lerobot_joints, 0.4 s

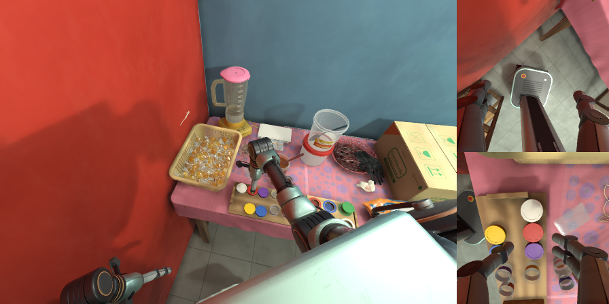R joints 14 7 74 7 -89 32, 491 -295 84, 0 0 -100, 82 -57 0, 61, tips 0 -40 146, 12 38 147, -12 39 147. L joints -29 -5 124 6 -92 98, 273 179 130, 6 -19 -98, 17 -97 19, 126, tips 0 75 145, 12 -74 147, -12 -74 147. Torso joints 858. Base. Camera 122 -28 863, 57 -23 -79, -37 -93 0
{"right_j1.pos": 14.1, "right_j2.pos": 7.5, "right_j3.pos": 74.4, "right_j4.pos": 7.1, "right_j5.pos": -88.8, "right_j6.pos": 32.4, "right_grip.pos": 48, "right_thumb_x.pos": 0.0, "right_thumb_y.pos": -39.5, "right_thumb_z.pos": 145.5, "right_index_x.pos": 11.5, "right_index_y.pos": 38.3, "right_index_z.pos": 146.7, "right_middle_x.pos": -11.5, "right_middle_y.pos": 38.7, "right_middle_z.pos": 146.5, "left_j1.pos": -29.2, "left_j2.pos": -5.0, "left_j3.pos": 124.0, "left_j4.pos": 6.5, "left_j5.pos": -91.7, "left_j6.pos": 98.0, "left_grip.pos": 100, "left_thumb_x.pos": 0.0, "left_thumb_y.pos": 75.1, "left_thumb_z.pos": 145.4, "left_index_x.pos": 11.5, "left_index_y.pos": -74.1, "left_index_z.pos": 146.5, "left_middle_x.pos": -11.5, "left_middle_y.pos": -74.1, "left_middle_z.pos": 146.5, "t1.pos": 857.8, "forward.pos": 0.0, "left.pos": 0.0, "turn_left.pos": 0.0}

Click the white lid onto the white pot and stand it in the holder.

{"right_j1.pos": 20.2, "right_j2.pos": 1.7, "right_j3.pos": 63.9, "right_j4.pos": 1.5, "right_j5.pos": -84.0, "right_j6.pos": 33.7, "right_grip.pos": 49, "right_thumb_x.pos": 0.0, "right_thumb_y.pos": -39.8, "right_thumb_z.pos": 145.6, "right_index_x.pos": 11.5, "right_index_y.pos": 38.6, "right_index_z.pos": 146.8, "right_middle_x.pos": -11.5, "right_middle_y.pos": 38.9, "right_middle_z.pos": 147.2, "left_j1.pos": -29.3, "left_j2.pos": -5.1, "left_j3.pos": 124.1, "left_j4.pos": 6.4, "left_j5.pos": -91.6, "left_j6.pos": 97.9, "left_grip.pos": 100, "left_thumb_x.pos": 0.0, "left_thumb_y.pos": 75.2, "left_thumb_z.pos": 145.4, "left_index_x.pos": 11.5, "left_index_y.pos": -74.1, "left_index_z.pos": 146.5, "left_middle_x.pos": -11.5, "left_middle_y.pos": -74.1, "left_middle_z.pos": 146.5, "t1.pos": 857.8, "forward.pos": 0.0, "left.pos": -0.1, "turn_left.pos": 0.0}
